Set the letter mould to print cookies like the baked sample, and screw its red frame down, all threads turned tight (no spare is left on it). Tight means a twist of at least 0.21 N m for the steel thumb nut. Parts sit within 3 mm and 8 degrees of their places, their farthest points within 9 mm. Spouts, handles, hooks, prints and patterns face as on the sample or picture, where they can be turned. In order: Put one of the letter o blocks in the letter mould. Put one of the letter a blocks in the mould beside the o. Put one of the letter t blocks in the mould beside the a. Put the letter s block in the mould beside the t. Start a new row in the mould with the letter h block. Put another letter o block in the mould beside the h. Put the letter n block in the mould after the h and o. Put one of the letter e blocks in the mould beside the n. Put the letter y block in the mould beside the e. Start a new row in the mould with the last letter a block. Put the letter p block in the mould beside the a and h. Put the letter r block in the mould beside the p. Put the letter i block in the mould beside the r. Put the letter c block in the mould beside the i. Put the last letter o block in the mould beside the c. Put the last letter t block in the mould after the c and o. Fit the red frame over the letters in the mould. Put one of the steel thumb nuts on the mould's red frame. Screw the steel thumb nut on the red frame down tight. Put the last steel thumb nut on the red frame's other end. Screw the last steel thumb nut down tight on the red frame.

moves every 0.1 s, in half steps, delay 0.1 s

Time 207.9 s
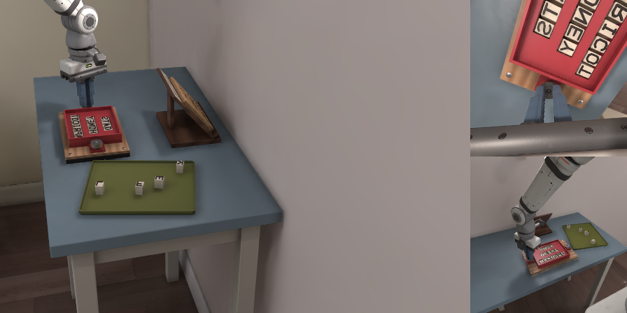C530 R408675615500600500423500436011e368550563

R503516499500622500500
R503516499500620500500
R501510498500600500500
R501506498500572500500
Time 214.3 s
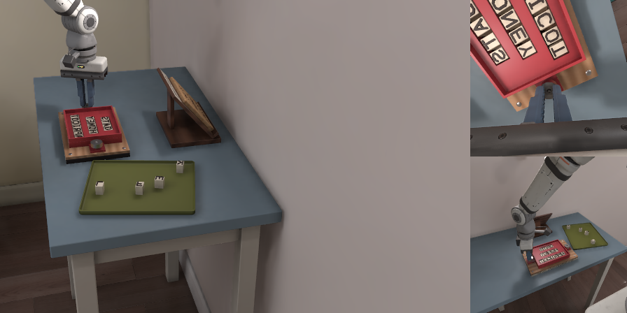C530 R408675615500600500401500516011e369550563

R500500500500518500500
R500496500500462500500
R500496500500418500500
R500498500500392500500
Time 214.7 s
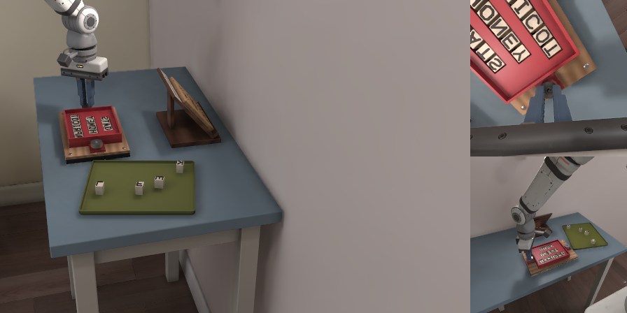C530 R408675615500600499403500523011e368550563

R500500500500380500500
R500500500500378500500
R498500499500380500500
R500500500500380500500
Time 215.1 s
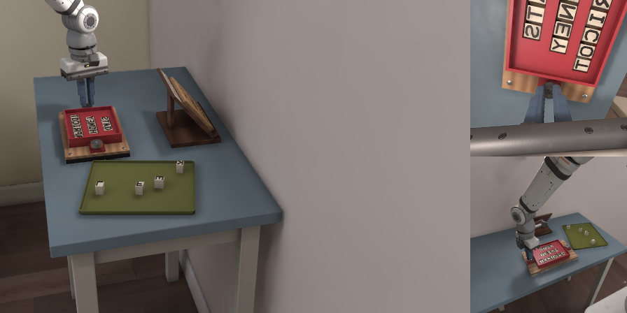C530 R408675615500600499425499434011e368550563

R500500500500378500500
R501500498500378500500
R501500498500380500500
R500500500500380500500
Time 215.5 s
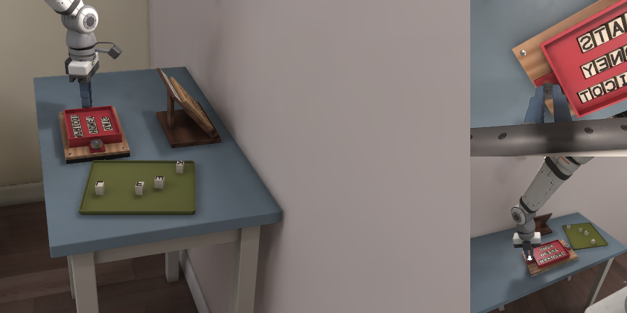C530 R408675615500600499504499400011e368550562

R500500500500380500500
R500500500500378500500
R500500500500378500500
R500500500500380500500
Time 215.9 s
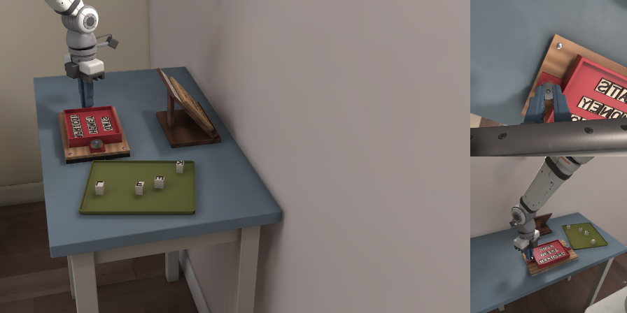C530 R408675615500600500580500440011e368550562

R498500499500380500500
R498500499500378500500
R500500500500378500500
R500500500500380500500
